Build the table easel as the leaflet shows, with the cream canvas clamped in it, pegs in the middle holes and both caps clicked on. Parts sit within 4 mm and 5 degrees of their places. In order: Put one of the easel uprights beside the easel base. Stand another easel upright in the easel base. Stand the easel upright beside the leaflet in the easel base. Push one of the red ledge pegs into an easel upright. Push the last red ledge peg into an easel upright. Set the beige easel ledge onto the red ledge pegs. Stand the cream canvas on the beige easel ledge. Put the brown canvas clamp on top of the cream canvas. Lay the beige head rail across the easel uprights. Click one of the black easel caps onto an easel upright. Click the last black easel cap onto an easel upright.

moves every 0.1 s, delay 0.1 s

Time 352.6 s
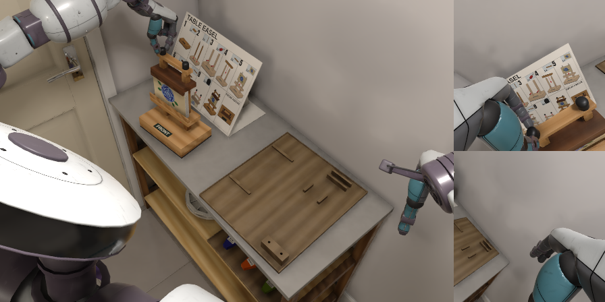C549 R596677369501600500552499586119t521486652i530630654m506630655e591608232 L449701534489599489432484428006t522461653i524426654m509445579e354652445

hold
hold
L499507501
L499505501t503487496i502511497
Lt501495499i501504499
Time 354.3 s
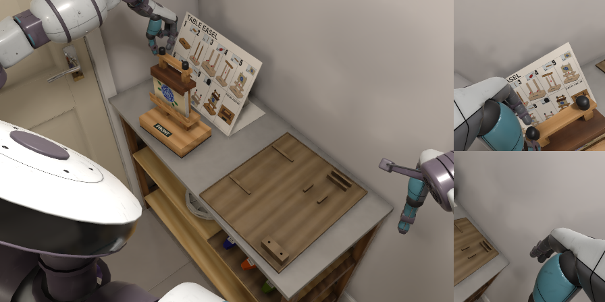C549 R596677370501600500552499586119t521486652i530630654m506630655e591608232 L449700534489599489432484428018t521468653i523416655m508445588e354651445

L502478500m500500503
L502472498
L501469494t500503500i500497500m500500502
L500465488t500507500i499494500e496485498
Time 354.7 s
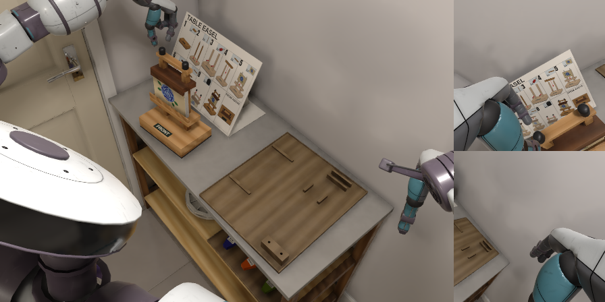C549 R596677370501600500552499586119t521486652i530630654m506630655e591608232 L449691534489599489432484428017t521468653i523416655m508445591e354649445

L499463482m500501502e492484496
L499462478e492485496
L499465478e492488496
L499473483
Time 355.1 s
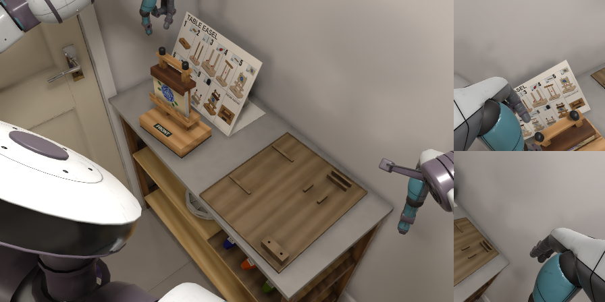C549 R596677370501600500552499586119t521486652i530630654m506630655e591608232 L449676526489599489432484428026t521474653i522410655m509446593e352643444

L500482489
L501491495
hold
hold
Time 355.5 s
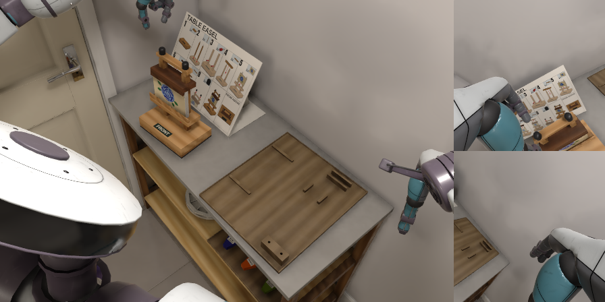C549 R596677370501600500552499586119t521486652i530630654m506630655e591608232 L449669522489599489432484428026t521475653i522410655m509446593e350641443

hold
hold
hold
hold
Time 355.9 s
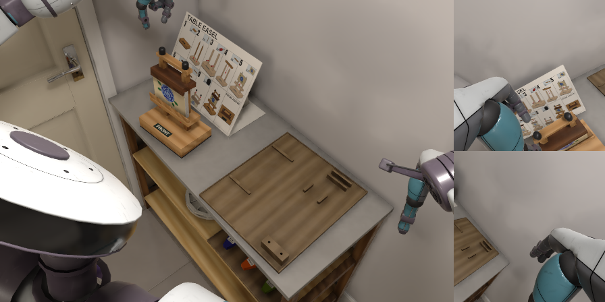C549 R596677370501600500552499586119t521486652i530630654m506630655e591608232 L449669522489599488432484428026t521475653i522410655m509446593e350641443

hold
hold
hold
hold
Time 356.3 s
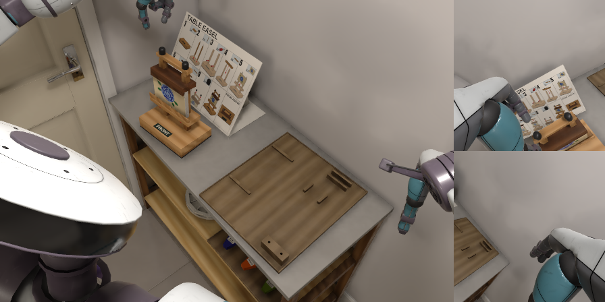C549 R596677370501600500552499586119t521486652i530630654m506630655e591608232 L449669522489599488432484428026t521475653i522410655m509446593e350641443

done
